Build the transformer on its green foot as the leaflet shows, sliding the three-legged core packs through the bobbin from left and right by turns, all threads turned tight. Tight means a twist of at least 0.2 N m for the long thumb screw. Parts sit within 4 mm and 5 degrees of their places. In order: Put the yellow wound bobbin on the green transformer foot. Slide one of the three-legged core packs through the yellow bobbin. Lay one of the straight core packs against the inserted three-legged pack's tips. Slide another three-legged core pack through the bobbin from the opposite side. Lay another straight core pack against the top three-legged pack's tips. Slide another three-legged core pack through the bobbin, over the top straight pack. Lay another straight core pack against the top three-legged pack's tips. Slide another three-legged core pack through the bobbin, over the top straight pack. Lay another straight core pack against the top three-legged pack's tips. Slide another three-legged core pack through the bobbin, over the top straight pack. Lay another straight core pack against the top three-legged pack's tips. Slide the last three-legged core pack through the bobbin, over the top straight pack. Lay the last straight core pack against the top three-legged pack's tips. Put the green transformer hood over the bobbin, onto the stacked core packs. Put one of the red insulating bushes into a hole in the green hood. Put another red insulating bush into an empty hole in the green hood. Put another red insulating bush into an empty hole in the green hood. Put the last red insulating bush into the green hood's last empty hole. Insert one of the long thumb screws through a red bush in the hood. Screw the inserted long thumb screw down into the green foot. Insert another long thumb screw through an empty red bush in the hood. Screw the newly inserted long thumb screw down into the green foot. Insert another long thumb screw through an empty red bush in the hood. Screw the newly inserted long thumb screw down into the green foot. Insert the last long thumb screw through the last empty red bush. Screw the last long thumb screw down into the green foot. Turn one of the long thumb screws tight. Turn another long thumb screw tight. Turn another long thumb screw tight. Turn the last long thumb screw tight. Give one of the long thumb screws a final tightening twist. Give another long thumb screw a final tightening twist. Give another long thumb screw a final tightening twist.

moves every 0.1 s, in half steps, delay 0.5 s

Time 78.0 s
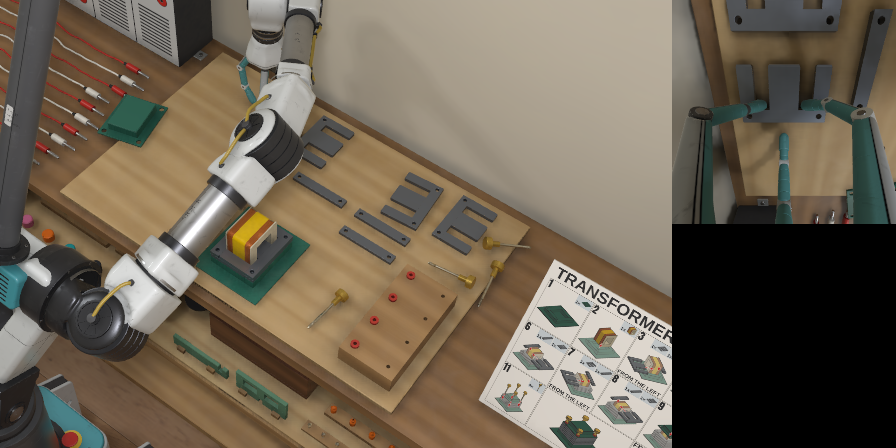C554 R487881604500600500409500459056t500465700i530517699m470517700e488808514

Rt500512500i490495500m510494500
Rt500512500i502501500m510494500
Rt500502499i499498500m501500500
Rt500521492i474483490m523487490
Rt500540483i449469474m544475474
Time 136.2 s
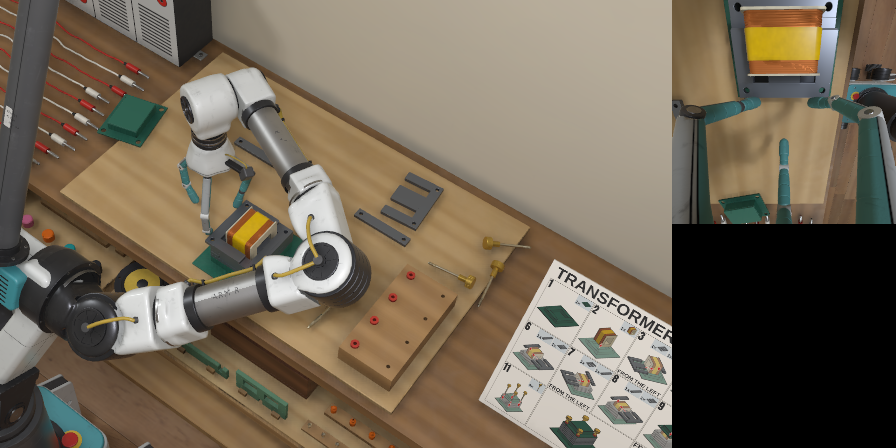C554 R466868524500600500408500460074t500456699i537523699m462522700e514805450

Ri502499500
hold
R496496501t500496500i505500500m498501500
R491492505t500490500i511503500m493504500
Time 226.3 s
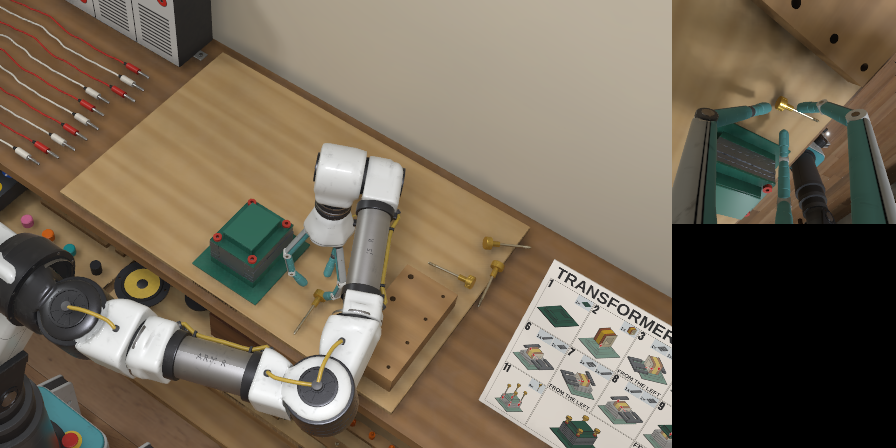C554 R514871487495600493447491415042t500473699i524514699m476514699e510817406

R499516498499502498500
R499528498
R500534500
R500534500500500500500
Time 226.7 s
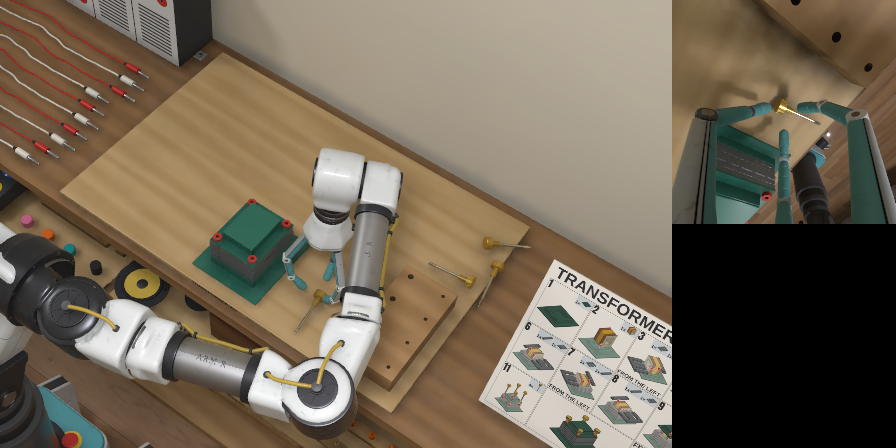C554 R514872487495600493447491415042t500473699i524514699m476514699e510817405

R498528501
R498516501
hold
hold
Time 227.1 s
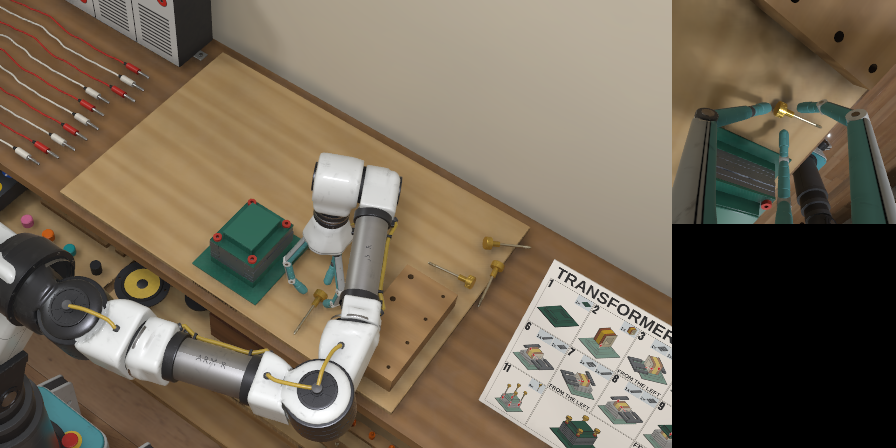C554 R515876487496600492447491416042t500473699i524514699m476514699e510818405

Rt500502500i498498500m501499500
Rt500508500i493496500m506496500
Rt500512500i490494500m509495500
Rt500512500i490494500m509495500
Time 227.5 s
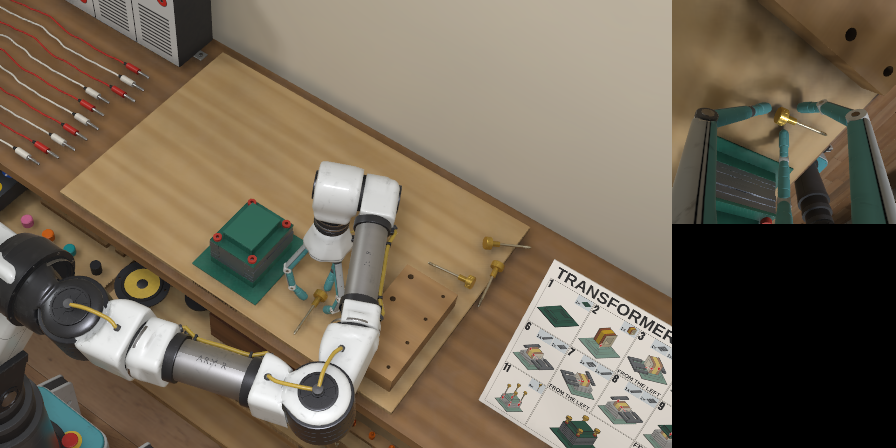C554 R515881487495600492447491416042t500473699i524514699m476514699e510819404

Rt500505500i492495500m509495500
Rt500501500i496498500m503498500
Rt500505498i496497498m503498499
Rt500512496i490493495m509494496
Rt500514495i488491494m511493495
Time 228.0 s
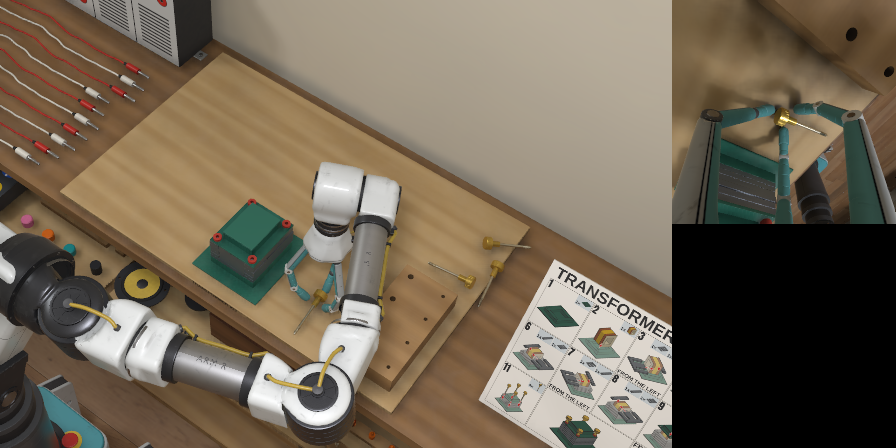C554 R515881487495600492447491416023t500483699i516509699m483509699e510819404

Rt500512496i490491495m510492495
Rt500512496m510491496
Ri491490496m509491496
hold
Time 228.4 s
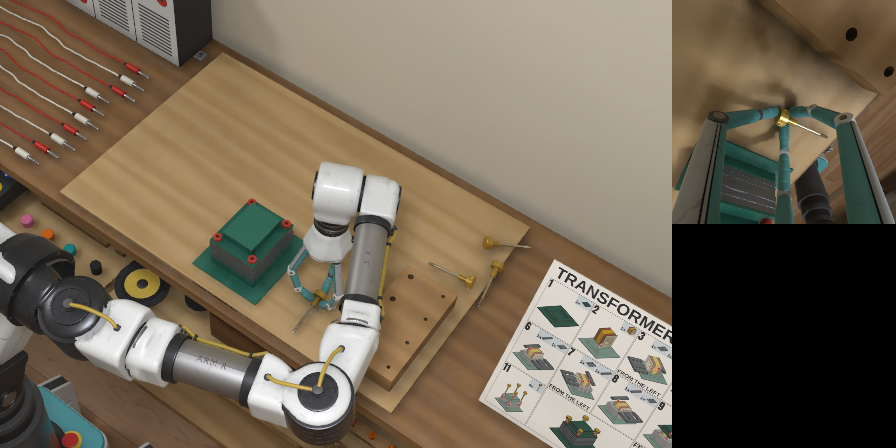C554 R515881487495600492447491416015t500485699i511507699m488508699e510819404

hold
R496482499e499490498
R496464501501498502500m509490496
R492432507504490507500
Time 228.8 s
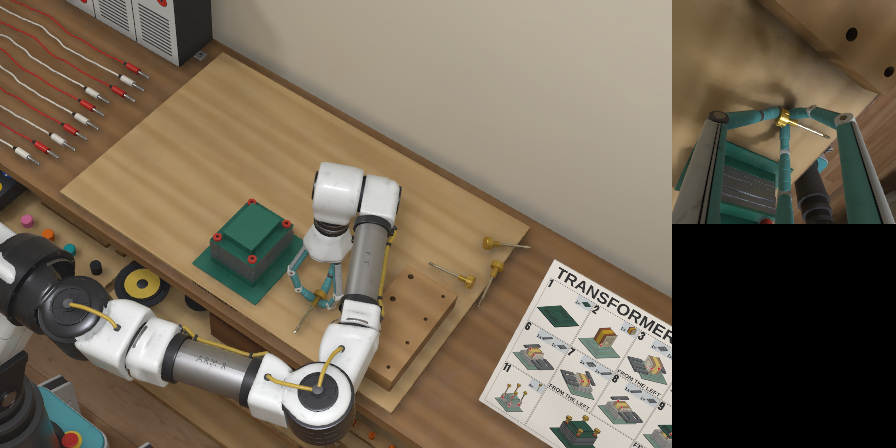C554 R515881487495600492447491416013t500487699i509507698m489507698e510819404

R488408515508480516500
R482388523515468527500t500514495i490488495m510489495
R479378530520460534500t500516495i488487494m512487494
R473376534525452538500t500518494i486485493m514486493
R473380539530450539500t500517494
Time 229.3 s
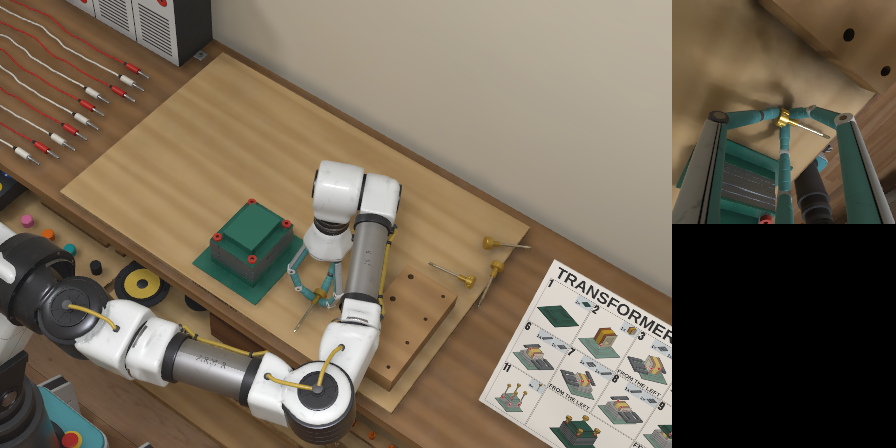C554 R515877487495600493447491415013t500487699i509507698m489507698e510817405

R471392539534448539500i487486493e509484535
R469408540539450540500e508490531
R469432540544450538500e508498525
R470454542548452537500
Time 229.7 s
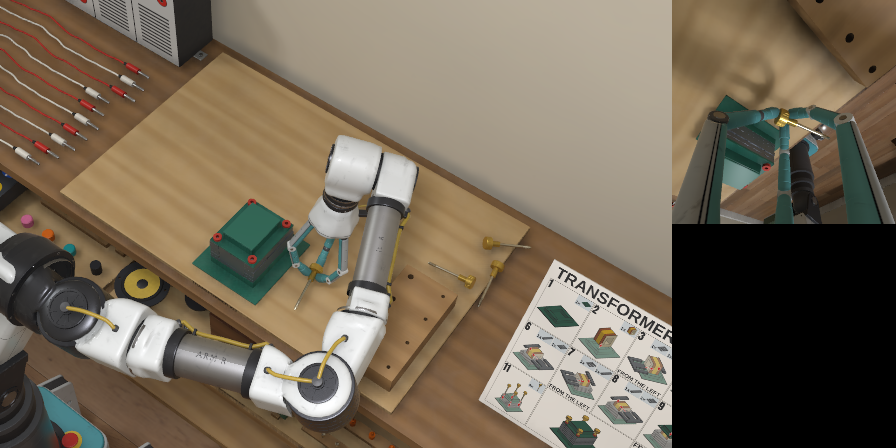C554 R511859492480598499466492406012t500486699i509506698m489507698e511814409

R470476542552454535500
R470492542554458535500i488486494m513486494
R470502542558460534500
R467504540559464531500
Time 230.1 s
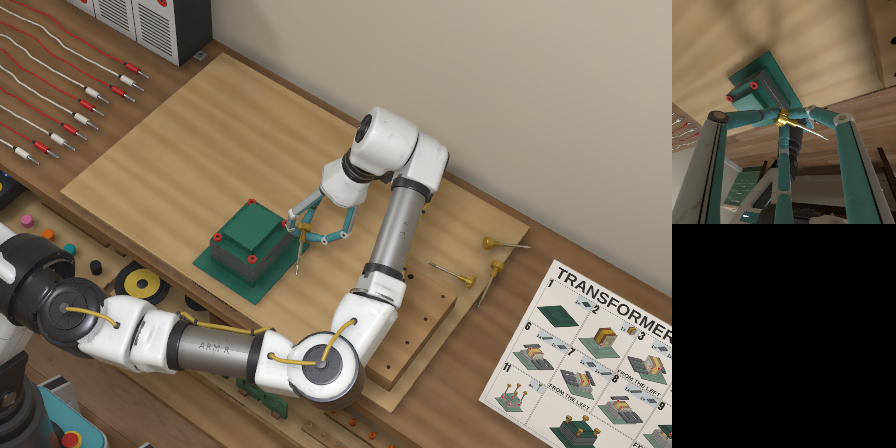C554 R505840499456589509496508400012t500486699i509506698m489506698e513812415

R467506540563468530500
R465508541565470529500i488485493m512486493
R466512543568474528500
R464514544570478525500
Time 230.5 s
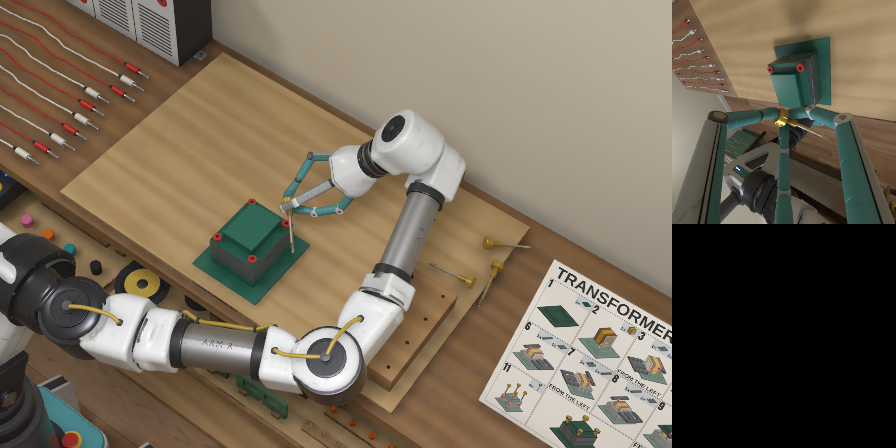C554 R498835507434573519518540410012t500486699i509506698m489506698e514816417

R464514544571482525500e501538504
R465514541571486525500i489486494m510486494
R466518539566490522500
R471522533557494519500
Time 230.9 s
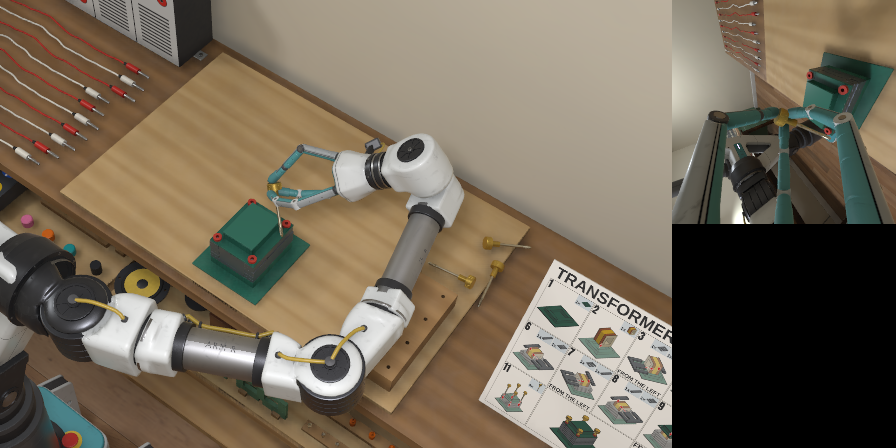C554 R492835515418551527524573436012t500486699i509505698m490506698e514823417

R478526522538498513500
R487528511521498506500
R493520504509500501500
hold
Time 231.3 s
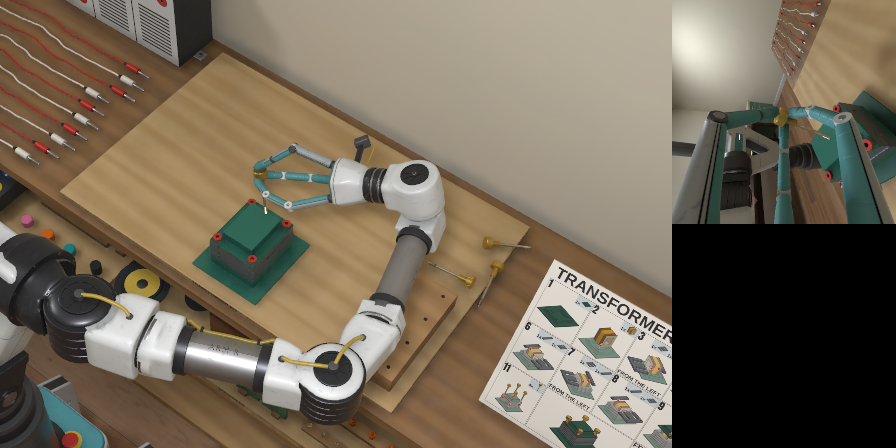C554 R486836523409524534516595474012t500486699i510505698m490506698e514830417

Ri490486494m509485494
hold
hold
R497498499498500501500
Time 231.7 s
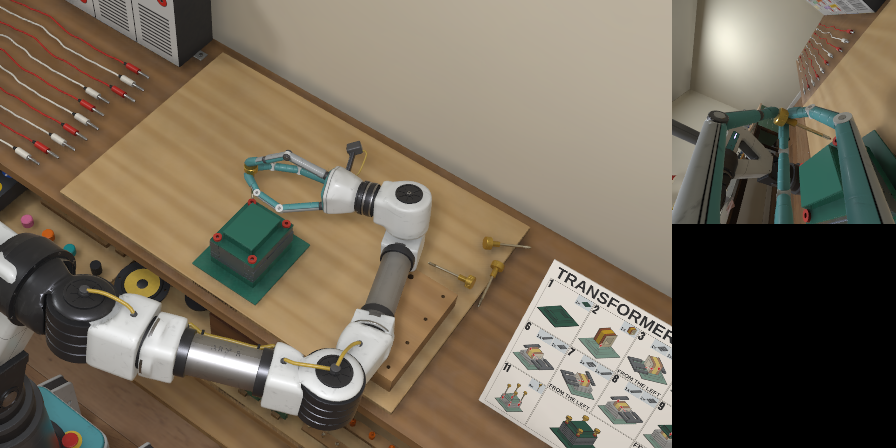C554 R483840527407510536509600496012t500486699i510505698m490506698e514835418

R499502498497500503500
R502506499496500506500
R500510500496500506500
R500510500
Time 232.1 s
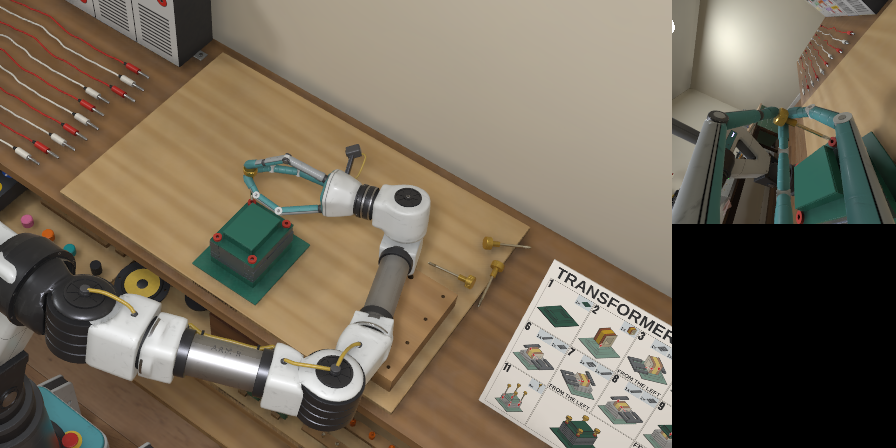C554 R482841527407510536509600497012t500486699i509505698m489505698e514835418

R497510499t500519493i491486494
R496510499
R496510499
R496510499
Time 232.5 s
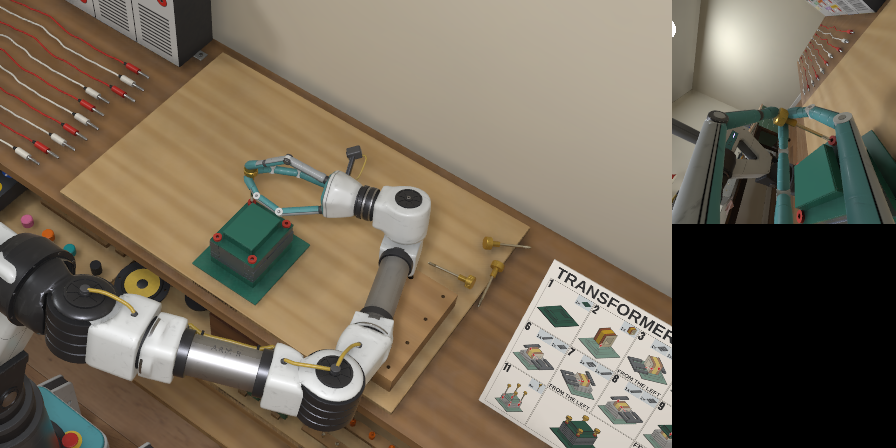C554 R483842527407508536507600495012t500486699i509505698m489505698e514835418

R496510499
R496510499
R496510501
R498510501
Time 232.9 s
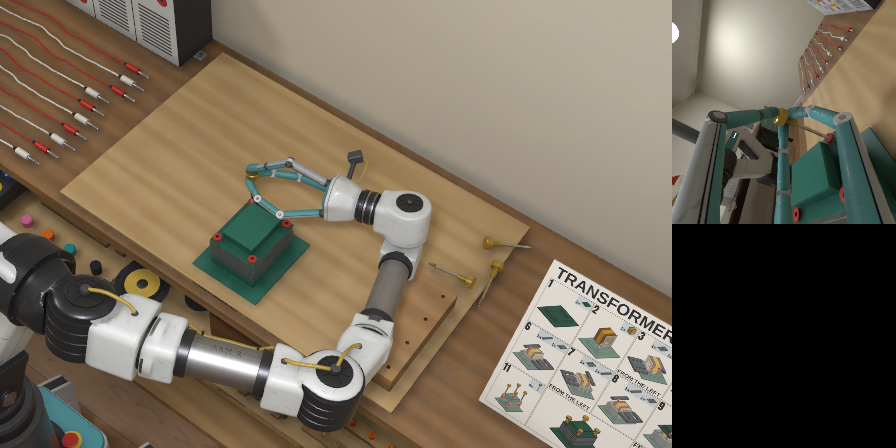C554 R483844527407508536506600494012t500485699i510505698m489505698e514836418

R497510499
R497510499t500514495i495491497m504491497
R497510499
hold
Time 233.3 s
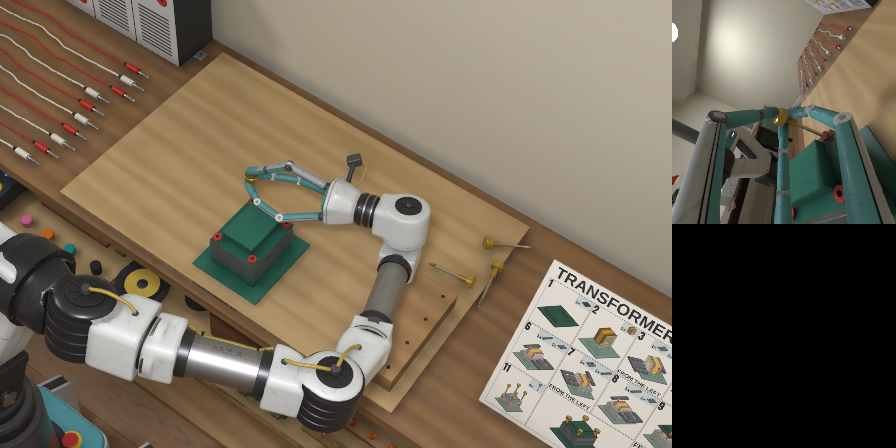C554 R483847527407507536506600494012t500485699i510505698m489505698e514837418

Rt500516495
R496498499
hold
hold
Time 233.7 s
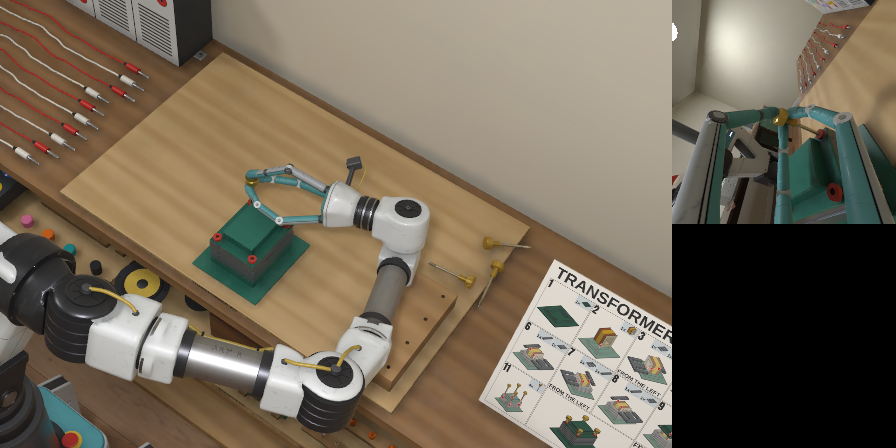C554 R483849527407508536506600494012t500485699i510505698m489506698e514838418

hold
Rt500508498i498495499m503495499
Rt500499500i500500501m500500501
Ri501500500m499500500
